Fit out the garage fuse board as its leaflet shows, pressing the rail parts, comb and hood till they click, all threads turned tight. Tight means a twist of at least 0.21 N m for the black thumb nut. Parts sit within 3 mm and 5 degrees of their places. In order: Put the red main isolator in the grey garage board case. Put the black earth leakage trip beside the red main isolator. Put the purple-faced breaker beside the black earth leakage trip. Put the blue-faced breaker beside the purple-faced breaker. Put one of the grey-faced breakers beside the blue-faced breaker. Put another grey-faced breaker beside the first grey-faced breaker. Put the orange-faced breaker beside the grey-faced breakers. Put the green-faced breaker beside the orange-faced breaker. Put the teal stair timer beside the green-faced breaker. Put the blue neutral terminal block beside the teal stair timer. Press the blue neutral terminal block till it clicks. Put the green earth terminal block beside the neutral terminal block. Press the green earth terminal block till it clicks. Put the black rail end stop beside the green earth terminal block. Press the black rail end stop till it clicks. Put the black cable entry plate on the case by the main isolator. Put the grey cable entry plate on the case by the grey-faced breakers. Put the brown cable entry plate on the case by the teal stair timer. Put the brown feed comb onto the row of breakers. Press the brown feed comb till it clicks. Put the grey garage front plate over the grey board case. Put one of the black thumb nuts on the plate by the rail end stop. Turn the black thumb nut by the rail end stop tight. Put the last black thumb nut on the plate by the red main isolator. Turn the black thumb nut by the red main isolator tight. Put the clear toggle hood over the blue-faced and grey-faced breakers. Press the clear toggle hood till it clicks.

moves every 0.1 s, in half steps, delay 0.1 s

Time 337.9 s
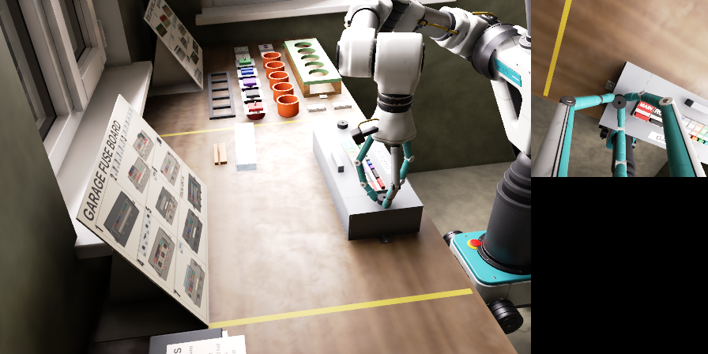C534 R548644437499600501519499598020t500483698i514508698m488511698e562574525

R504496498498640501500m527475485
R503496496498638501500
R503496496500638500500
R503496496500638500500e514482493
R503496496500640500500
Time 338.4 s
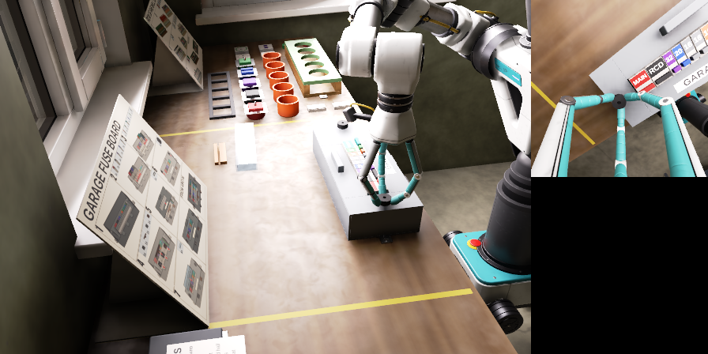C534 R549644437500600501595500530020t500483698i514508698m488510698e564569525

R503496496500640500500
R500498496500640500500
R501496497500640500500i467484484m526476485
R501496497501640502500
R501496497501640502500e522476491
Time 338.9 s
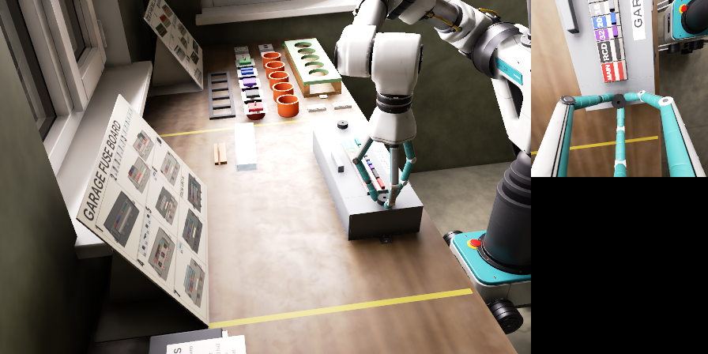C534 R549644437501600501579500438020t500482698i514508698m488510698e567565524

R499496498501640502500
R499496498498632501500
R500496500498592501500
hold
hold
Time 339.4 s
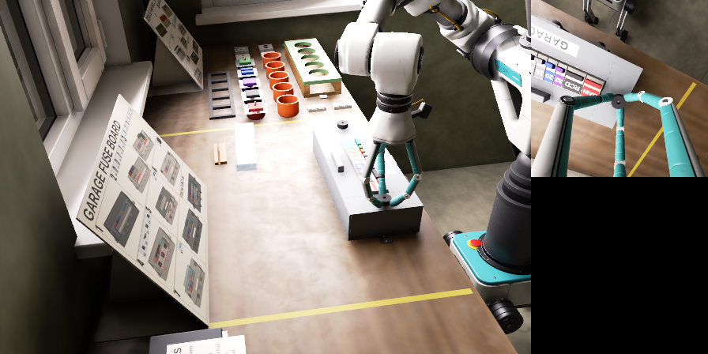C534 R549644437500600500499500400020t500482698i513508698m487509698e572560523

Ri469484485m527475485
hold
Rt500520493i476487489m521482489
R500496500500496500500t500507498i492496497m507494497
R500496500500490500500t500499500i501500500m500501500
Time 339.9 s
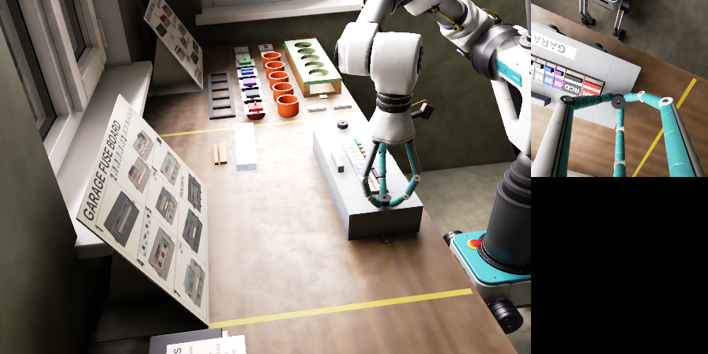C534 R549644437500600500496500400020t500482698i513508698m487509698e572559523

R502496499500476500500t500499500i501501500m499501500
R502498499501458502500t500499500i501501500m499501500
R504498500501424502500t500498500i501501500m498501500
R504498500502392499500
R504500500502370499500
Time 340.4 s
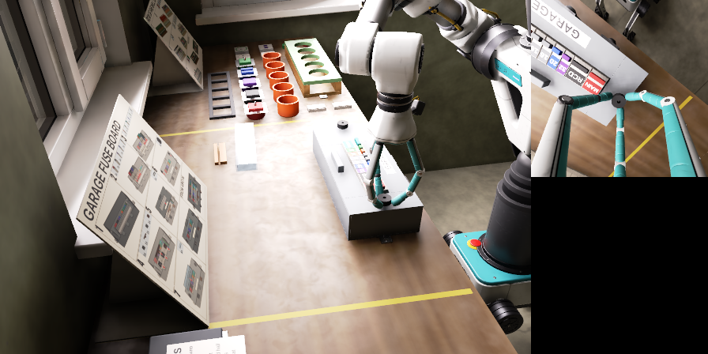C534 R549644437500600500530500405027t500478699i516510699m485511699e571561524

R504500500500362500500i501501500m498501500
R504498500500360500500i503501500m496501500
R504496503500362500500t500499500i503501500
R503498501500362500500e487522500
R503498501500362500500t500499501m499500501
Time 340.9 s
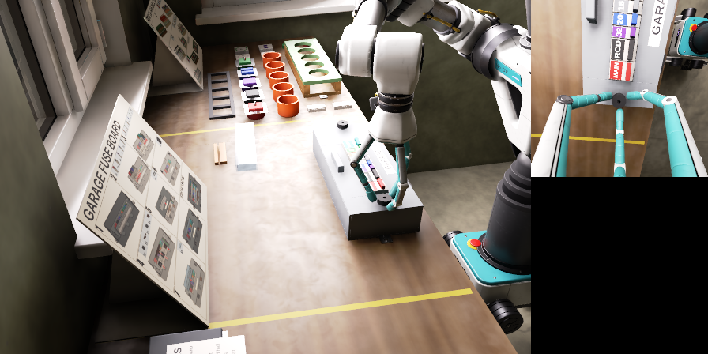C534 R549644437500600500599500489033t500477699i519511699m481512699e565567525

R504498500500360500500
R503500501500360500500i501501501
R501500502500360500500m499500500
R504498503500362500500
R504496503500362500500
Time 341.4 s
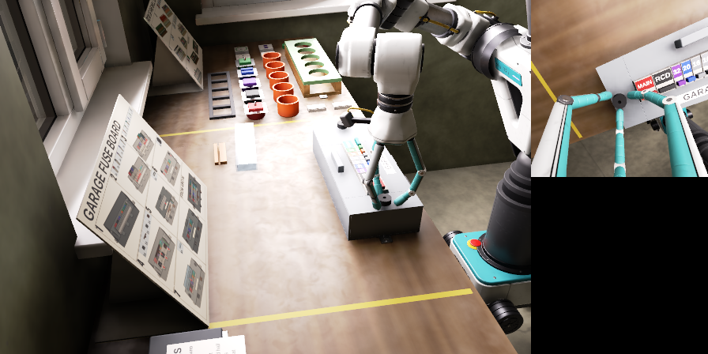C534 R549644437500600500565500576035t500476700i521512700m480512700e563571525

R501498502500362500500
R500498500500360500500
R500498500500360500500
R500498500500360500500e493518503
R500498500500362500500
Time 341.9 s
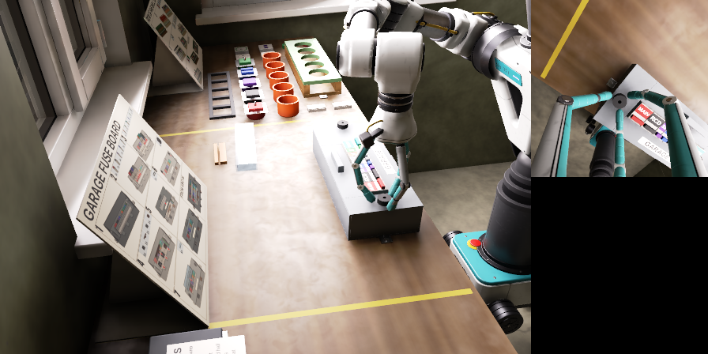C534 R549644437500600500454500589035t500476700i521512700m479512700e560577526

R500498500500362500500
R502498499500362500500
R500498500500360500500
R500498500500360500500
R502498499500360500500
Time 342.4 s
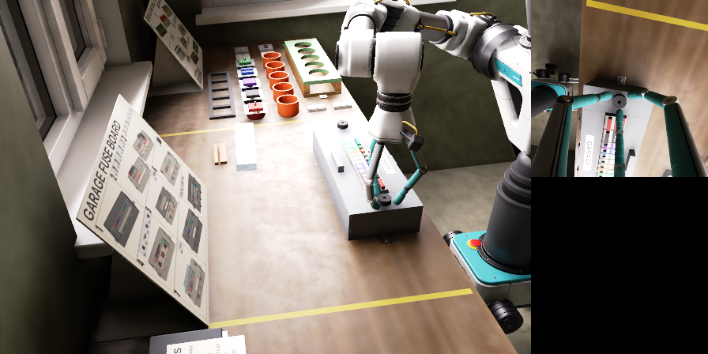C534 R548644437500600500401500513035t500476700i521512700m479512700e559579526

R501498497500362500500
R503498496500362500500e499510494
R504498498500368500500
R504498498500408500500
R503498501500454500500
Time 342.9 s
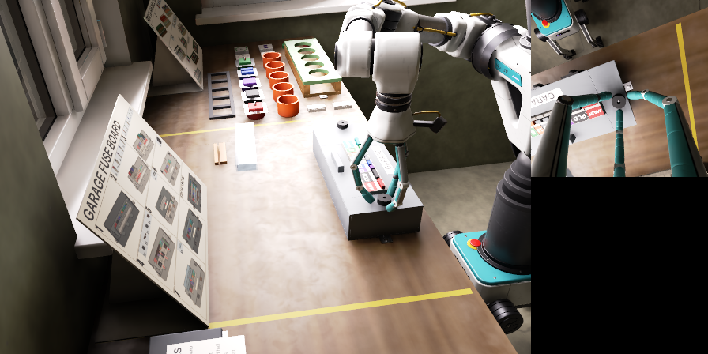C534 R548644437500600500439500421035t500476700i521512700m479512700e558582526

hold
R502498499
hold
Rt500503500i497498500m503498500
R502498499500504500500t500505500i495497500m504497500
R503498501500510500500t500505500i495497500m504497500
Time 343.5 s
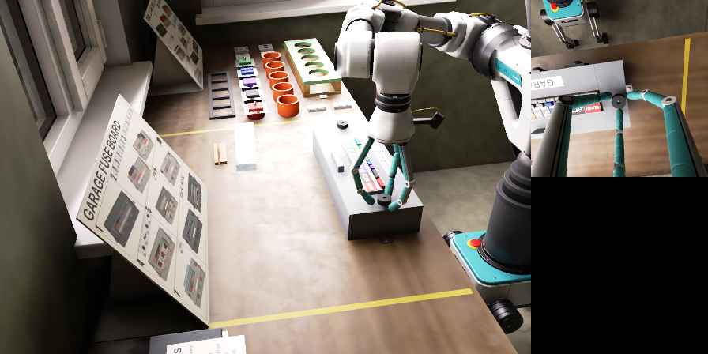C534 R548644437500600500448500415031t500478700i519511700m481511700e558583525

R503498501500522500500t500501500i495497500m504497500
R502498499500538500500t500502499i498499499m501500499
R500498500500574500500t500509497i489493495m510494496
R501498502500608500500t500517494i480489491m518489492
R502498504501630502500t500520493i475488489m523486490
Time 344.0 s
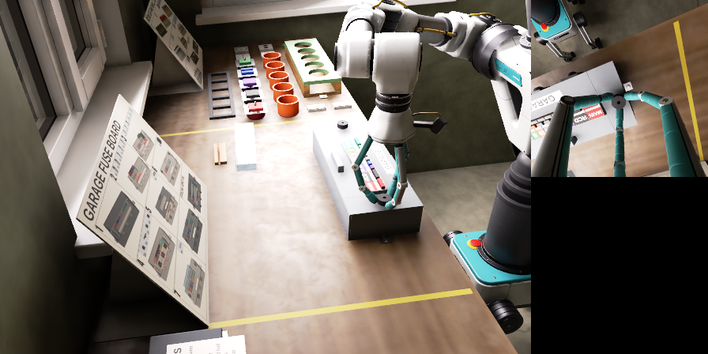C534 R548644437501600500423500436022t500481699i515507699m485509699e558582525

R504498503501636502500m521486491
R504496503500638500500t500518494i475488490m520485491
R504496503500640500500m519484491
R504496503500640500500e506484504
R505496502500640500500t500520493i472486488m522482490
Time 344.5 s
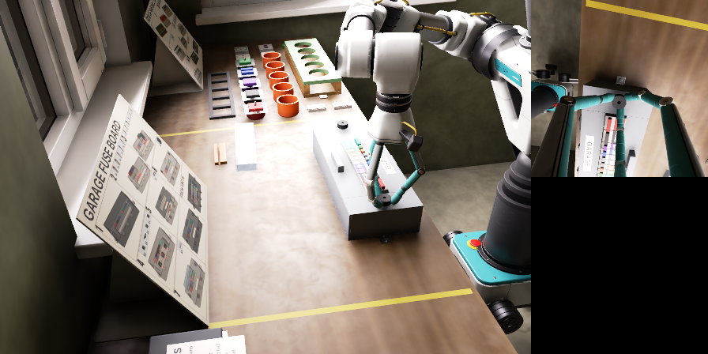C534 R548644437500600500410500545021t500483698i515508699m487510698e559579526

R505496502500640500500t500523491i469484485m525480487
R505496502500640500500t500526490i465482483m528478485
R506496499500640500500
R506496499500640500500m528477485
R506496499500640500500
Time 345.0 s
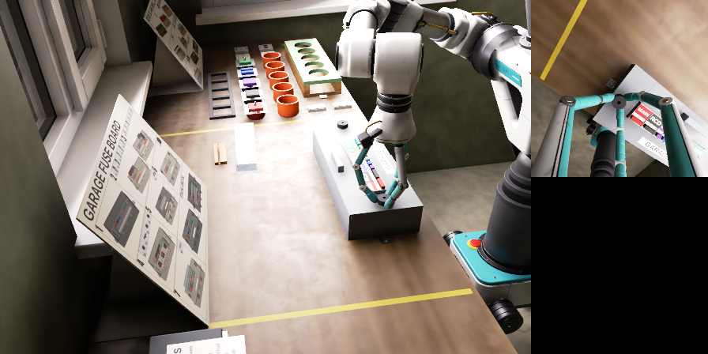C534 R548644437500600500486500599020t500483698i514508699m487509698e560576526

R506496499500640500500e513478494
R505496497500640500500
R505496497501640502500
R505496497500640500500
R505496496500638500500
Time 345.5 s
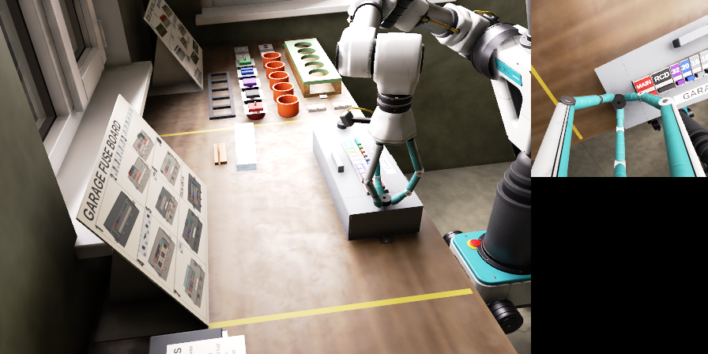C534 R549644437500600501581500559020t500483698i514508699m487509698e563571526

R505496496500638500500m527476485
R503496496501640502500
R503496496501640502500
R503496496499640503500
R501496497498640501500i467483484e517478494
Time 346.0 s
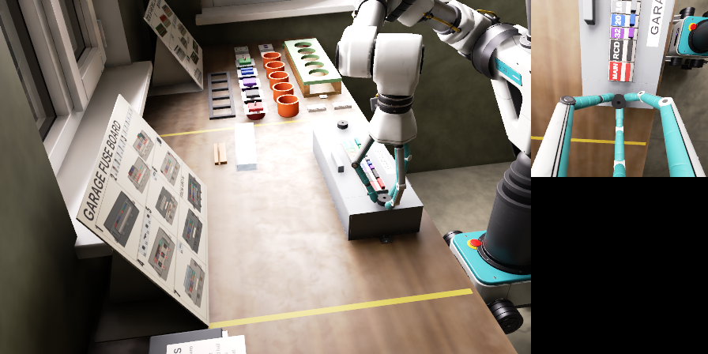C534 R549644437500600501585500447020t500482698i513508699m486508698e567566524

R499496498498640501500
R499496498500640500500
R499496498500632500500
R499496498500592500500i469482484
hold
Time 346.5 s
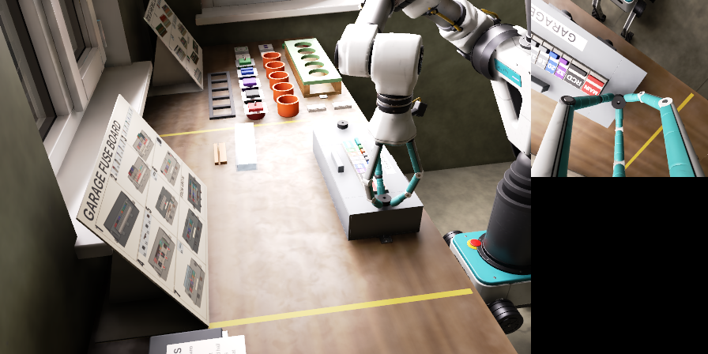C534 R549644437501600500508500400020t500482698i512509699m486508698e571561523

R500496500500514500500
hold
hold
R500496500501494502500t500520493i476486489m522483489
R500496500500488500500t500507498i492495497m508494497
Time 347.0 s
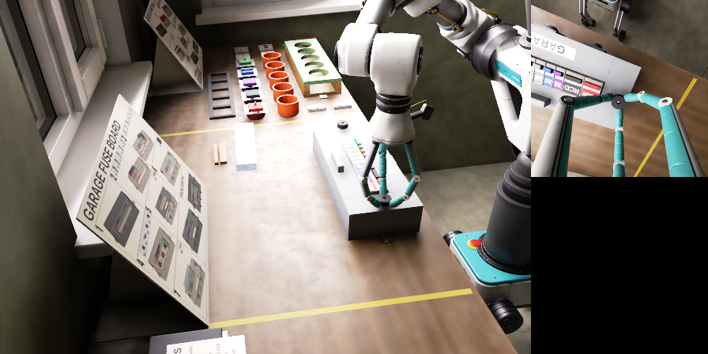C534 R549644437501600500496500400020t500482698i513508699m486508698e571560523

R500496500500474500500t500499500i501500500m499500500
R500496500500456500500t500499500i501501500m499501500
R502498499500422500500t500499500i501501500m499501500
R504498500500390500500t500499500i501501500m498501500
R504498500500370500500t500499500m498501500
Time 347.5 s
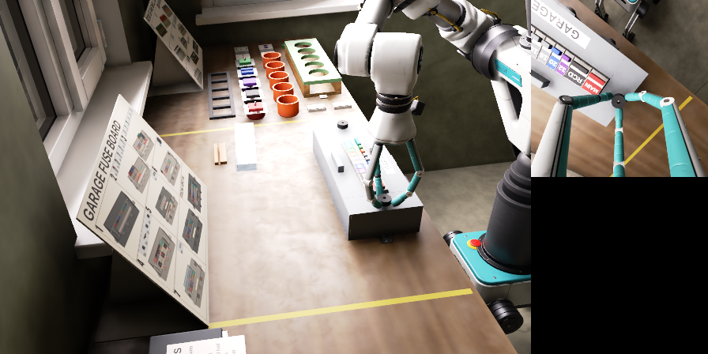C534 R549644437501600500530500405026t500479699i515510699m484509699e570562524

R503498501500362500500
R503498501500360500500i502501500m498501500e485524501
R504500503500360500500i503501500m498501500
R504498503501360502500m499501500
R505498502500362500500t500499500i502501500m499501500
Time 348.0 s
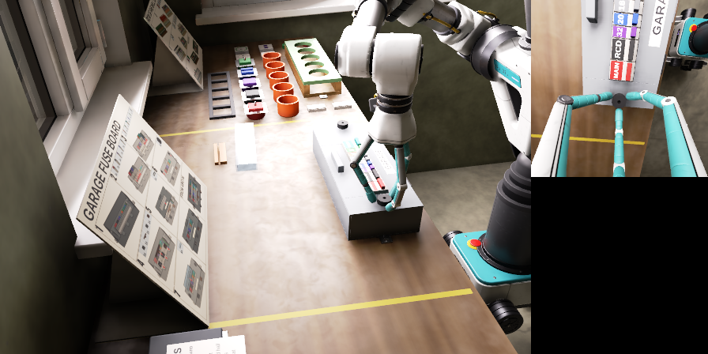C534 R549644437500600501600500490031t500478699i519512699m481510699e565567525

R503498501500362500500i502500500
R503498501500362500500m499501501
R503498501500360500500t500499501i501500500
R503498501500360500500
R501500502500360500500e488522503
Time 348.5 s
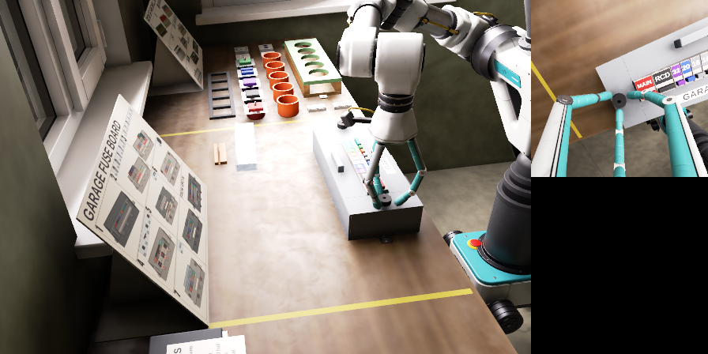C534 R549644437500600501556500583035t500476700i520512699m479511700e562573526

R501498502500360500500
R501498502500360500500
R501498502500360500500
R498500501500362500500
R500498500500362500500
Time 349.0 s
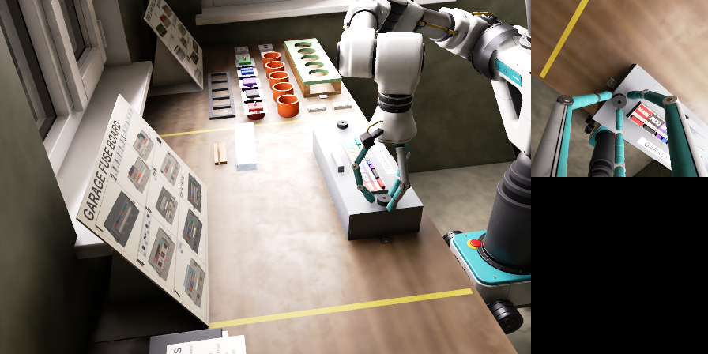C534 R549644438500600500463500593035t500476700i521512699m479511700e560576526

R502496499500360500500
R499498498500360500500e495518498
R499498498500360500500
R502498499500362500500
R504498498500360500500
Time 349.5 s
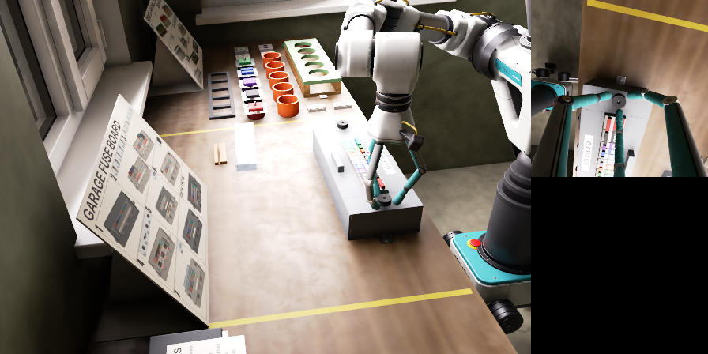C534 R548644437500600500401500512035t500476700i521512699m479511700e559580526

R501498497500360500500
R503498496500360500500
R504498498500370500500
R502498499500408500500
hold
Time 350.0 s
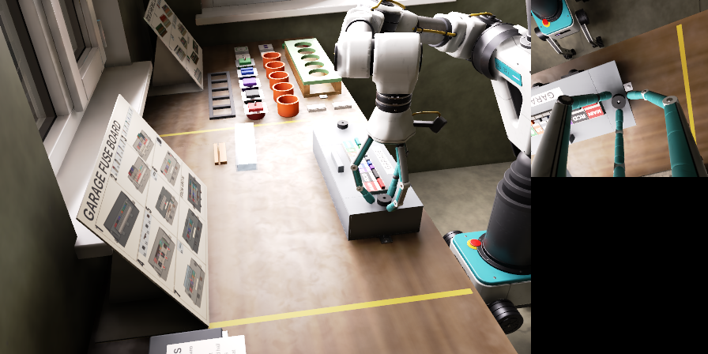C534 R548644437500600499444500417035t500476700i521512699m479511700e558584525

hold
hold
hold
R503498501500504500500t500504500i498499500m503499500
R503498501500510500500t500506500i496498500m505498500
R503498501501522502500t500506500i496498500m505498500
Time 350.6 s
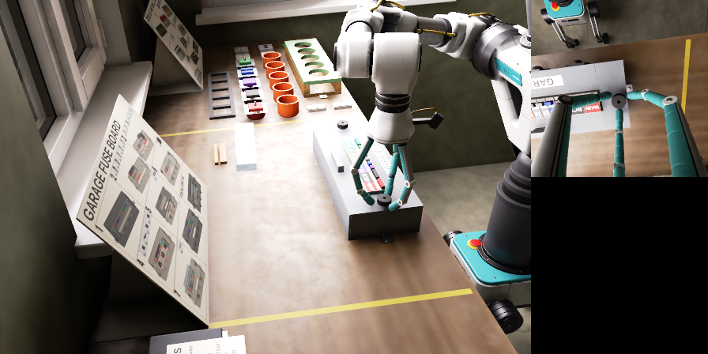C534 R548644437501600500449500414033t500477700i520512699m480511700e558584525

R502498499501538502500t500501500i496498500m505497500
R502498499500574500500i496498500e504488498
R502498499500608500500t500506498i495497498m505497498
R501498502500630500500t500515495i486492495m514491494
R504498503500638500500t500522492i478487490m522485489
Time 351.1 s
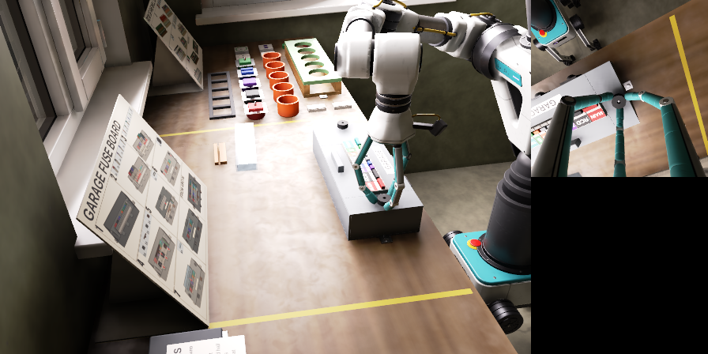C534 R548644437500600500418500442023t500480700i515509699m486510700e558582525

R504498503500640500500i478487490m522484489
R504498503498640501500i478487490m521483490
R504496500499640503500m520483490
R504496500500640500500
R504496500500640500500
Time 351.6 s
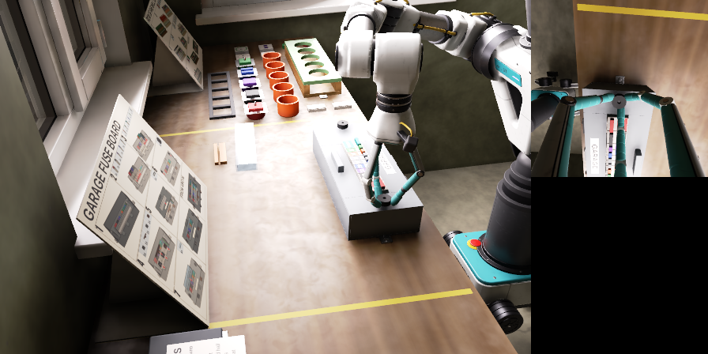C534 R548644438499600500415500553020t500483699i514508699m488510699e559578526

R504496500500640500500m519482490e508484498
R504496500500640500500
R506496499500640500500
R505496497500640500500
R504496498501640502500
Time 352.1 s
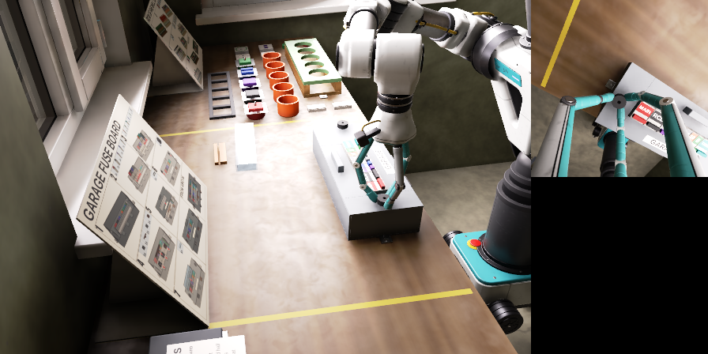C534 R549644438500600500496500600020t500483699i514508699m488510699e561575526

R504496498500640500500m519482490
R504496498500640500500t500521493i476486490m520481490e513480494
R504496498500640500500t500520493i478487490m519481490
R504496498501640502500
R503498496501640502500
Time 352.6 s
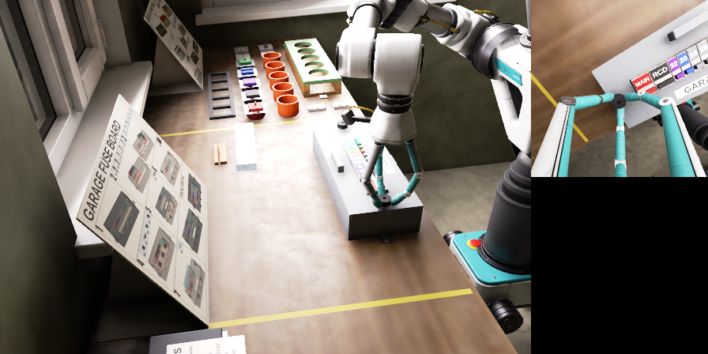C534 R549644437500600501586500550020t500482699i514508699m488509699e563570526

R501496497500640500500t500523492i475486489m522480489
R501496497500640500500t500520494i478488491m519482491
R501496497500640500500e515482495
R502496499500640500500t500523492i475485489m522480488
R500496500500640500500t500521493i478487491m520481490
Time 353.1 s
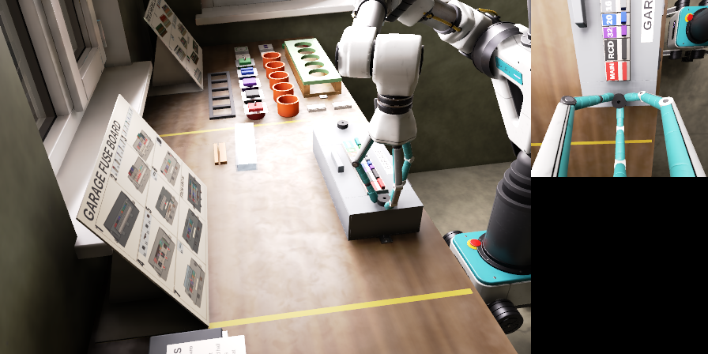C534 R549644437500600501585500448020t500482699i514508698m488509699e567566524

R500496500500640500500i479488491m519482490
R500496500501632502500
R500496500501592502500i480487491
R502496499500546500500
hold
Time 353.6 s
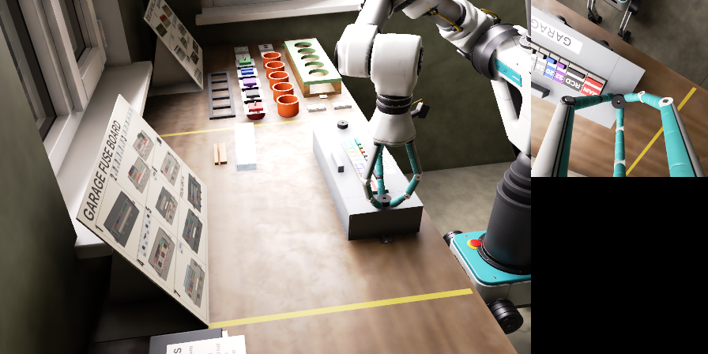C534 R548644437500600501499501400020t500482699i513508698m487509699e571561523

hold
hold
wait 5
R502496499500498500500t500511497i490493496m510491496
R502496499500492500500t500499500i500500501m500500501
R502496499500476500500i501500500m499500500
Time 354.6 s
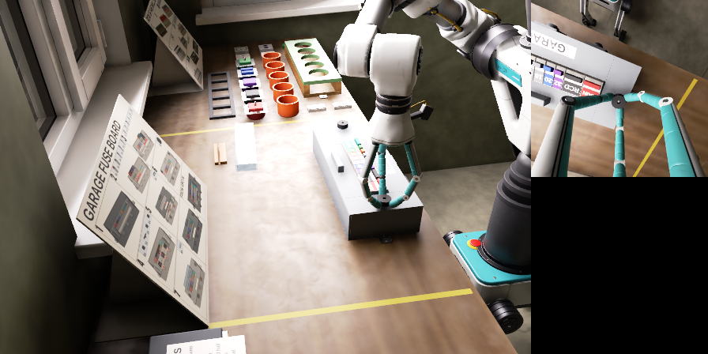C534 R548644437501600500497500400021t500481699i514508699m487509699e571561523

R503496501500458500500t500499500i501501500m499501500
R503496501500424500500t500499499i502501499m499501499
R503498501498392501500t500498499m498502499
R504498500500370500500t500497500i503501500m497502500
R504498500500362500500i502501500e484524503
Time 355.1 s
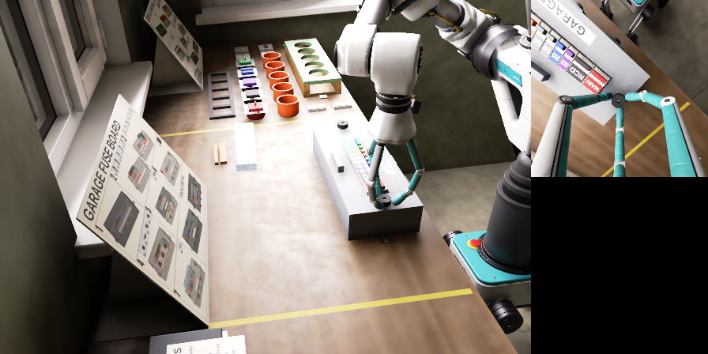C534 R549644437501600500548500412028t500478699i516510699m484510699e568564524

R503498501500360500500t500499500i502501500m497501500
R503498501500360500500i502501500m497501500
R503498501500360500500
R504498503501360502500i502501501
R503498501500362500500t500500501i501500501
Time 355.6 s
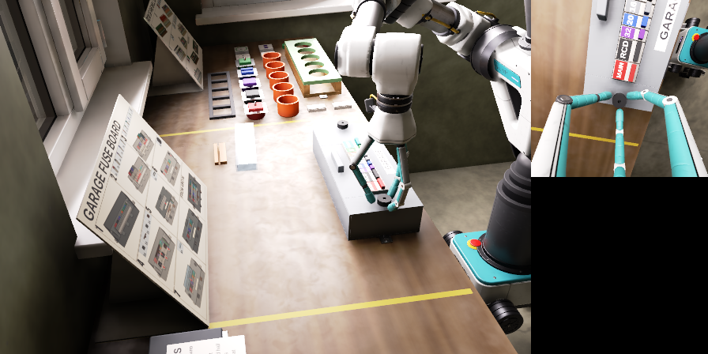C534 R549644437501600501599499490034t500476699i519512699m480512699e565568525

R503498501500362500500
R503498501500362500500e488520499
R501498502500360500500
R501498502500360500500
R501500502500360500500
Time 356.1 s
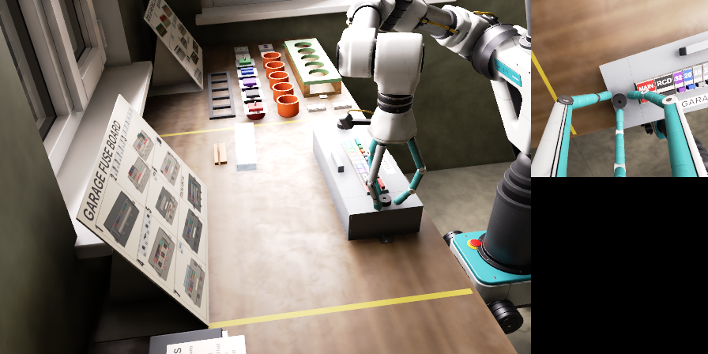C534 R549644437500600501547500588034t500476700i520512700m480512699e562573526

R498500501500360500500
R502496499500360500500
R502496499500362500500
R500498500500362500500
R500498500500362500500e493516499
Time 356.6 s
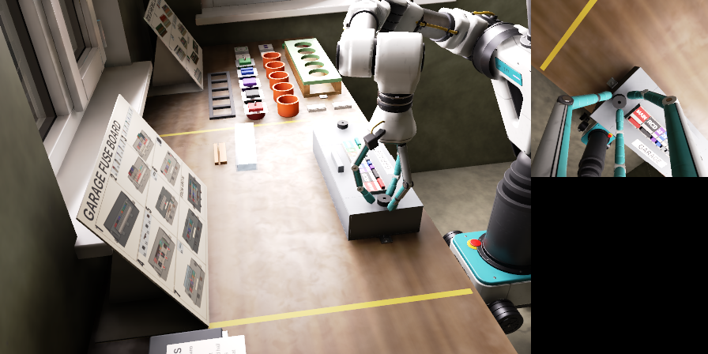C534 R548644437499600500454500589034t500476700i520512700m480512699e560577526

R502498499500360500500
R502498499500360500500
R502498499500360500500
R502498499500360500500
R501498497500360500500
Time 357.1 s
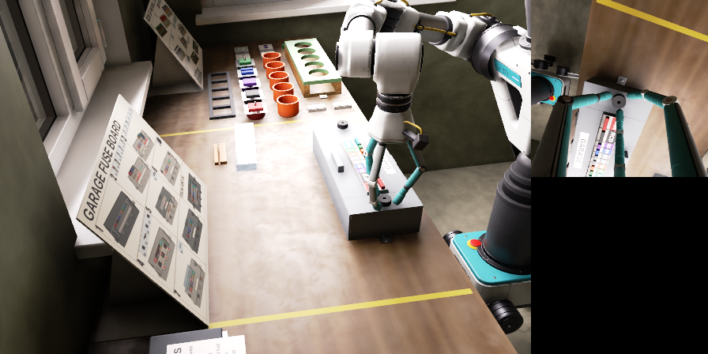C534 R548644437500600500400500502034t500476700i520512700m480512699e559580526

R503498496500360500500
R504500498502370499500
R504498498500408500500
hold
R503498501
